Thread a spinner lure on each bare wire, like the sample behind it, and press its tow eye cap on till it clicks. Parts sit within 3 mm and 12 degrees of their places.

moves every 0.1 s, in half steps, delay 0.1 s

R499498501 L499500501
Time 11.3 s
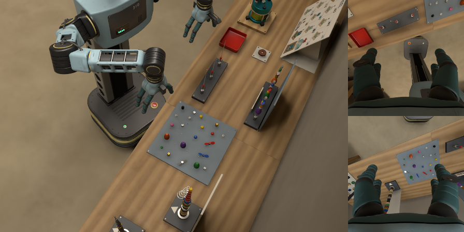C562 R495776417500600500575500567112t519434631i519566631m481566631r481434631e420735429 L539775500500600500425500433112t519566631i519434631m481434631r481566631e557735573

B500498500
B501492500
B501484500
B502475500
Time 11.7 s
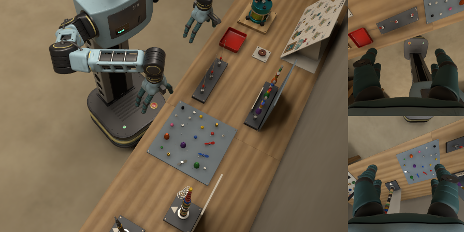C562 R494776416500600500574500567112t519434631i519566631m481566631r481434631e418735427 L538776499500600500426500433112t519566631i519434631m481434631r481566631e555735571

B503467500
B504460500
B504453500
B504447500
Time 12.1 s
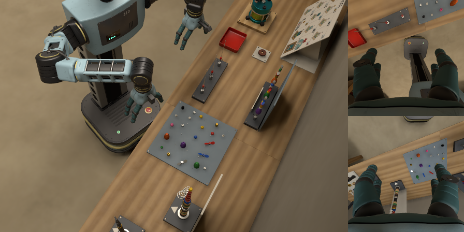C562 R484776406500600500575500567112t519434631i519566631m481566631r481434631e411736419 L528776489500600500425500433112t519566631i519434631m481434631r481566631e547735563

R496500501 L496498501 B504441501
B505437500
B505433500
B506431500
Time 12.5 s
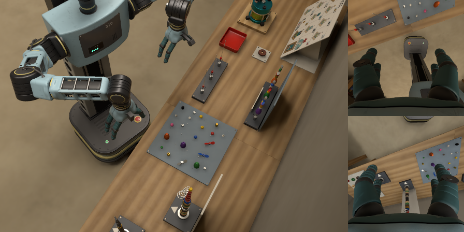C562 R464776385500600500574500567112t519434631i519566631m481566631r481434631e390736397 L508775469500600500426500433112t519566631i519434631m481434631r481566631e526735541

B506428501
B506427500
B506428500
B506429500
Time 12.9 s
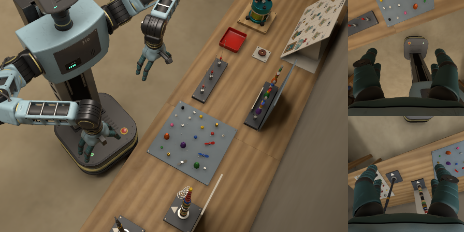C562 R446777366500600500574500567112t519434631i519566631m481566631r481434631e374736381 L491776449500600500426500433112t519566631i519434631m481434631r481566631e511735525

B505431500
B505434500
B505438500
B505443501
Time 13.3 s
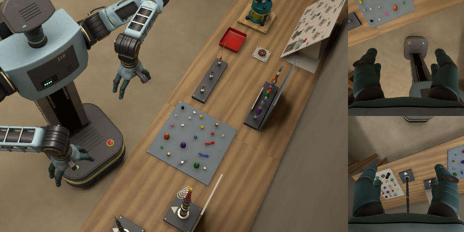C562 R427776346500600500574500567112t519434631i519566631m481566631r481434631e355736360 L471775429500600500426500433112t519566631i519434631m481434631r481566631e491735504

B504449501
B504455500
B503462500
B502470500
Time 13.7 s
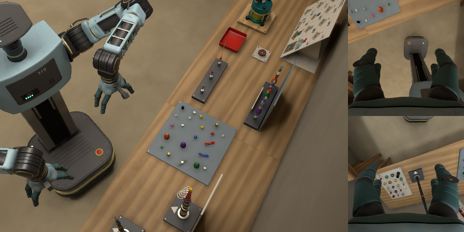C562 R413777331500600500574500567112t519434631i519566631m481566631r481434631e340736344 L457775414500600500426500433112t519566631i519434631m481434631r481566631e476735489

B502478500
B501486500
B501493500
hold
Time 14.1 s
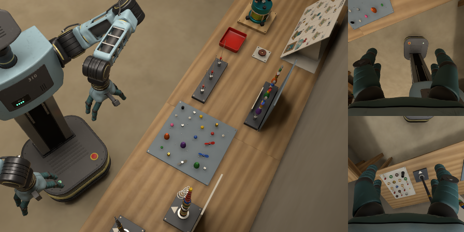C562 R407777325500600500574500567112t519434631i519566631m481566631r481434631e333735337 L451775408500600500426500433112t519566631i519434631m481434631r481566631e469735482

hold
hold
hold
hold
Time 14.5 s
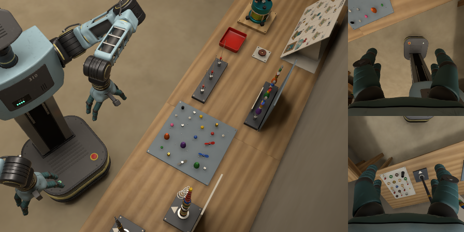C562 R407776325500600500574500567112t519434631i519566631m481566631r481434631e333736337 L451775408500600500426500433112t519566631i519434631m481434631r481566631e469735481

E502499
E517495
E545486
E580476
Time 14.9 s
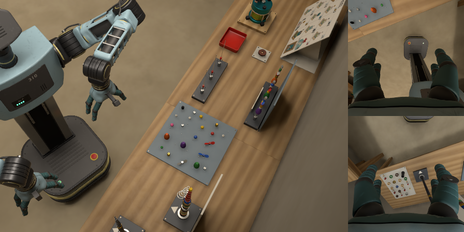C562 R407776325500600500574500567112t519434631i519566631m481566631r481434631e333736337 L451775408500600500426500433112t519566631i519434631m481434631r481566631e469735481

E612466
E634459
E642457
E635459
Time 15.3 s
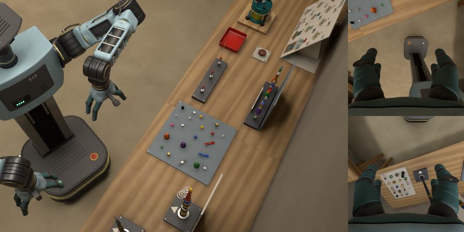C562 R407776325500600500574500567112t519434631i519566631m481566631r481434631e333736337 L451775408500600500426500433112t519566631i519434631m481434631r481566631e469735481

E613466
E579476
hold
hold
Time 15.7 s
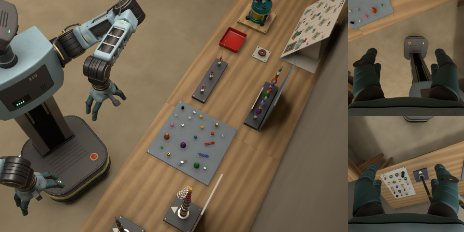C562 R407776325500600500574500567112t519434631i519566631m481566631r481434631e333736337 L451775408500600500426500433112t519566631i519434631m481434631r481566631e469735481

hold
hold
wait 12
L496500501
L491504496497498506500
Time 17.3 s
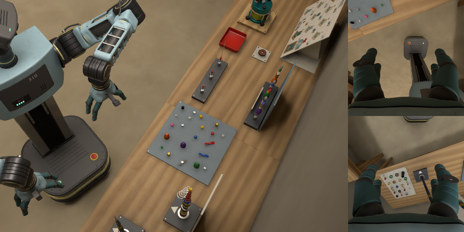C562 R407776325500600500574500567112t519434631i519566631m481566631r481434631e333736337 L451775408500600500426500433112t519566631i519434631m481434631r481566631e469735481

L480510488491496515500
L465516479484490530500e520534502
L450520473480484543500e528552505
L437518466475476558500e533568510
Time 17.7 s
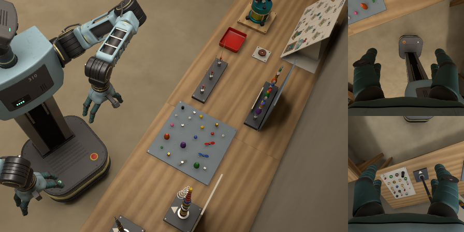C562 R407776325500600500574500567112t519434631i519566631m481566631r481434631e333735337 L447777405490599495428489431112t519566631i519434631m481434631r481566631e470737481

L430510461473468572500e533580518
L431496457470456584500e531594528
L441478455473446595500e525600539
L459460456477434606500e514602555
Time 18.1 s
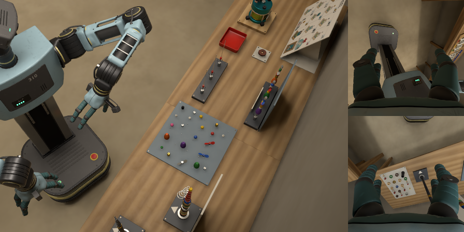C562 R407776325500600500574500567112t519434631i519566631m481566631r481434631e333735337 L435779398455586475455454424112t519566631i519434631m481434631r481566631e475749484

L487444459483426613500e502596565
L521436463489418616500e490588577
L554436469495414615500e479572584
Re504500501 L586444477502412612500e467554590
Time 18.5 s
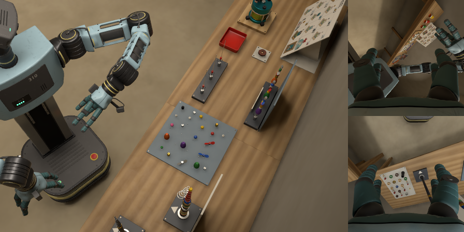C562 R407776325500600500574500567112t519434631i519566631m481566631r481434631e333736337 L433769390431544442525439425112t519566631i519434631m481434631r481566631e477765493

L606458485507412609500e460532588
L621474494510414601500
L626490501511418594500
L621502508511424583500e456482561
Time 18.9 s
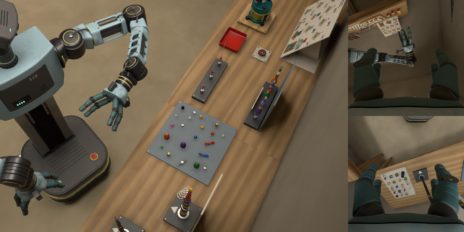C562 R407776325500600500574500567112t519434631i519566631m481566631r481434631e333736337 L451761387453509412585477452112t519566631i519434631m481434631r481566631e471772508

Re500494500 L610514512511430573500e460464552
L595520515511438561500e465454538
L579526514513446551500e473452528
L563526513511454543500e479454514
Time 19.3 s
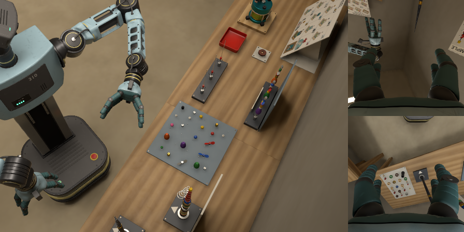C562 R407777325500600500574500567112t519434631i519566631m481566631r481434631e333735337 L471763388488502401598518488112t519566631i519434631m481434631r481566631e464768518

L543522512506466532500
L529518509504476521500
L515510507
L506504503501494504500
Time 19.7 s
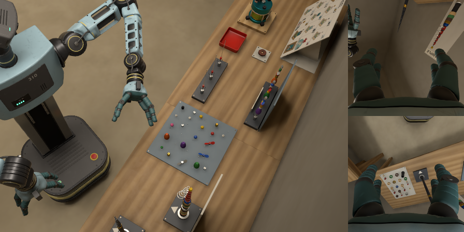C562 R407776325500600500574500567112t519434631i519566631m481566631r481434631e333735337 L479767390506506400593536508112t519566631i519434631m481434631r481566631e461761520

hold
hold
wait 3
L495498503
L495498505
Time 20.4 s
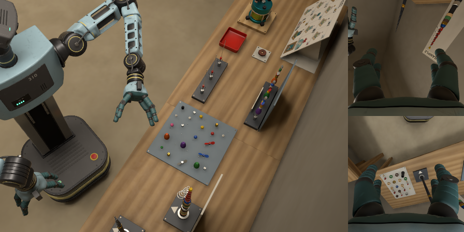C562 R407776325500600500574500567112t519434631i519566631m481566631r481434631e333735337 L480767390508506401593536510112t519566631i519434631m481434631r481566631e460760520

hold
L495498503
hold
hold
hold
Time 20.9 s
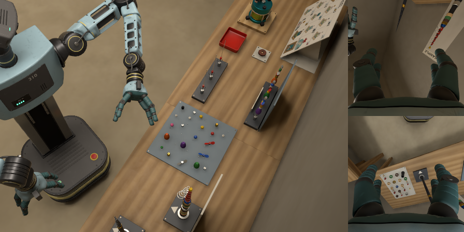C562 R407776325500600500574500567112t519434631i519566631m481566631r481434631e333735337 L479767390508506401593536510112t519566631i519434631m481434631r481566631e460760520

L496498499499500504500
L496498491497498518500
L493498480491496539500
L493500470486494565500
L496504465480490590500
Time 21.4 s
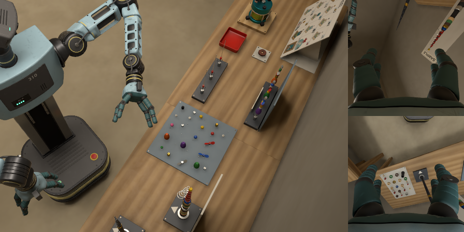C562 R407776325500600500574500567112t519434631i519566631m481566631r481434631e333735337 L479767388508505400587549510112t519566631i519434631m481434631r481566631e461761519

L506510465475484613500
Re502500502 L521518473471478635500e528586467
L541534487470472653500e517600473
Re502506498 L563556511467464667500e498610487
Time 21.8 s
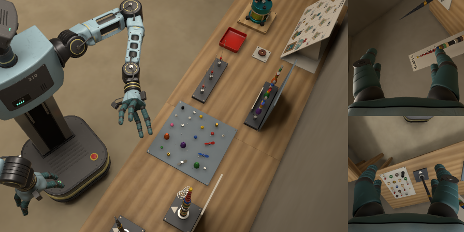C562 R407776325500600500574500567112t519434631i519566631m481566631r481434631e333735337 L481769382517499401537593505112t519566631i519434631m481434631r481566631e467771514

L581580537466454673500e480616500
L590604563466446673500e459616515
L590622588468440665500e442606526
L582632606472436651500e431590534
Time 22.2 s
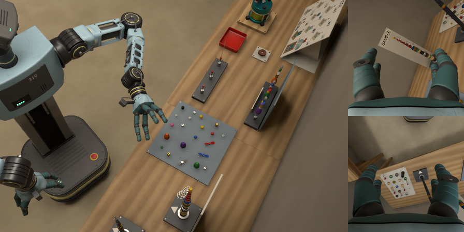C562 R407776325500600500574500567112t519434631i519566631m481566631r481434631e333735337 L495783388539509408443580483112t519566631i519434631m481434631r481566631e465789513

L566630616476436632500e426570537
L549616613482442611500e430550536
L531594597487450585500e442532530
L517566572492464557500e460518521
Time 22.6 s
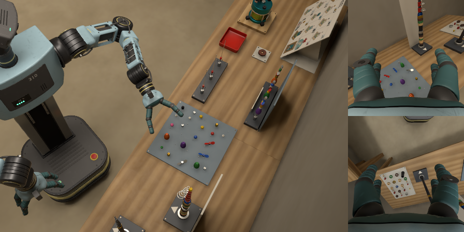C562 R407776325500600500574500567112t519434631i519566631m481566631r481434631e333735337 L507804407553534422415518450112t519566631i519434631m481434631r481566631e453802519

L509536542496478532500e479508513
L503514519e493502505
hold
hold
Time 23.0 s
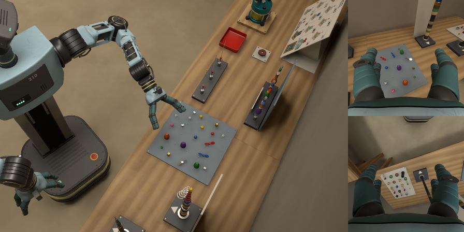C562 R407776325500600500574500567112t519434631i519566631m481566631r481434631e333736337 L509812415555542428421499439112t519566631i519434631m481434631r481566631e447804522

hold
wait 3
L496498497
hold
hold
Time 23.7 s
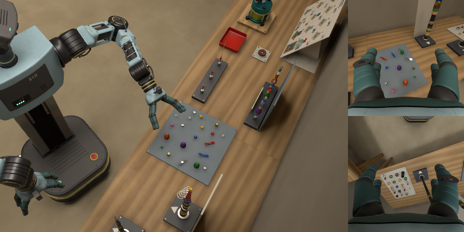C562 R407776325500600500574500567112t519434631i519566631m481566631r481434631e333735337 L509811415555542428421500439112t519566631i519434631m481434631r481566631e447804522

hold
L498498502
hold
Lt500494500i500506500m500506500r500494500
L498508500500498500500t500488500i500512500m500512500r500488500
L498520500502496500500t500488500i500512500m500512500r500488500
L498532500505488505500t500489500i500511500m500511500r500489500
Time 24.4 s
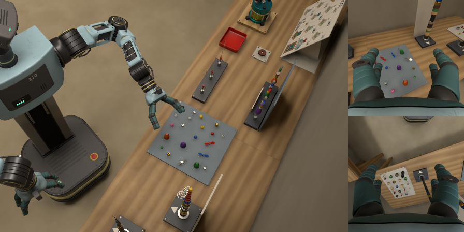C562 R407776325500600500574500567112t519434631i519566631m481566631r481434631e333735337 L509812415555542428421500439104t519560631i519439631m481439631r481561631e447804522

L498540500509480508500t500489500i500511500m500511500r500489500
L498550498512470512500t500489500i500511500m500511500r500489500
L501558496514466513500t500489500i500511500m500511500r500489500e527520462
L501562496516462515500t500489500i500511500m500511500r500489500e530522457
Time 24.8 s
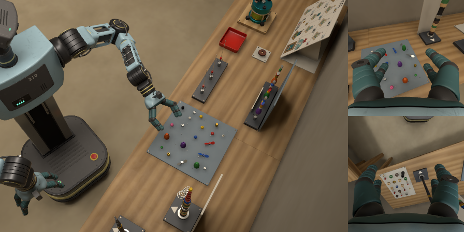C562 R407776325500600500574500567112t519434631i519566631m481566631r481434631e333735337 L509818414560548436427500431076t519545631i519453631m481453631r481547631e448807519

L502564498515460517500t500489500i500511500m500511500r500489500e529526450
L502564500513460519500t500488500i500511500m500511500r500489500e523534443
L500564500511460518500t500493500i500512500m500512500r500488500e515540440
L500564498511462520500t500494500i500505500m500505500r500495500
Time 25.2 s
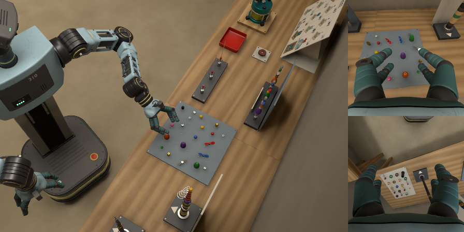C562 R407776325500600500574500567112t519434631i519566631m481566631r481434631e333735337 L510830414568558455445500417050t519531631i519466632m481466632r481534632e452812512

L500564498511462520500i500506500m500506500r500494500
L500558498509468518500t500495499i500506499m500506499r500494499
L500550500506474513500t500490497i500516496m500516496r500484496
L498538500t500500499i500501500m500501500r500499500
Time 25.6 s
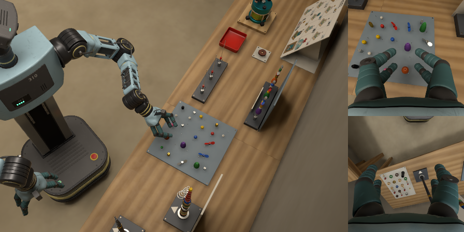C562 R407776325500600500574500567112t519434631i519566631m481566631r481434631e333736337 L510841414568568474464500407035t519525631i519474631m481474631r481526631e453819501

L498528502t500503501
Lm500494501
hold
Li500499500r500501500
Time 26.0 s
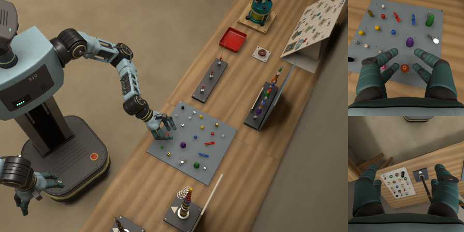C562 R407776325500600500574500567112t519434631i519566631m481566631r481434631e333736337 L510847414568571479470500405032t519524631i519476631m481476631r481524631e452822498

hold
hold
hold
hold
L500500502
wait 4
Le482520485
